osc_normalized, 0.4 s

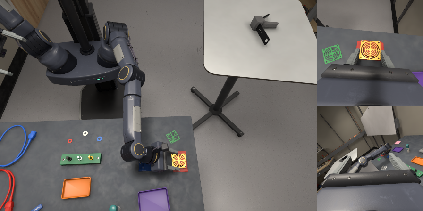R 388 -109 392, 48 87 -7, 78 -46 -41, 110. L 726 384 24, 11 74 -67, 99 -14 1, 59. Camera 917 275 847, -50 9 -86, 18 98 0

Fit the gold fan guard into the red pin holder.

[0.000, 0.000, 0.000, 0.000, 0.000, 0.000, -1.00, 0.003, 0.000, 0.014, 0.000, 0.000, 0.000, -0.33]
